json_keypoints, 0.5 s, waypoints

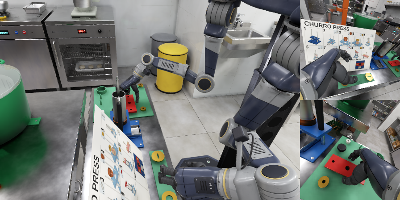R 472 -245 36, -1 26 -97, 100 3 0, 69, tips 15 5 125, 24 88 126, 6 89 125, -10 40 66, -21 39 59. L 387 286 192, 7 -74 -67, -100 -9 0, 59, tips 15 -9 124, 23 -84 125, 6 -84 125, -10 -41 66, -21 -39 60. Base. Camera 532 580 643, -17 -79 -59, -98 18 4
{"right": {"points": [473.1, -275.8, 151.8, 427.1, -246.1, 36.1, 516.0, -243.0, 35.8], "thumb": [15.0, 4.6, 124.5], "index": [23.9, 88.4, 125.6], "middle": [6.2, 88.7, 125.4], "ring": [-9.8, 40.2, 65.9], "little": [-21.1, 38.8, 59.3]}, "left": {"points": [378.2, 374.9, 271.8, 347.0, 282.3, 191.6, 426.1, 289.8, 191.6], "thumb": [14.6, -9.3, 124.3], "index": [23.3, -83.8, 125.1], "middle": [6.2, -83.7, 125.3], "ring": [-9.9, -40.6, 65.6], "little": [-21.5, -38.6, 59.5]}, "base": [0.0, 0.0, 0.000]}

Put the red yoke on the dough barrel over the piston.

{"right": {"points": [472.6, -274.2, 145.3, 431.0, -244.2, 29.5, 511.5, -241.6, 29.3], "thumb": [15.0, 9.6, 124.5], "index": [23.9, 84.4, 125.6], "middle": [6.2, 83.7, 125.4], "ring": [-9.9, 40.2, 65.9], "little": [-20.9, 38.7, 59.2]}, "left": {"points": [378.1, 375.0, 271.8, 347.1, 282.4, 191.7, 425.9, 289.8, 191.6], "thumb": [14.7, -8.5, 124.3], "index": [23.3, -83.9, 125.1], "middle": [6.2, -84.5, 125.1], "ring": [-9.9, -40.7, 65.1], "little": [-21.3, -38.6, 59.6]}, "base": [0.1, -0.1, 0.000]}
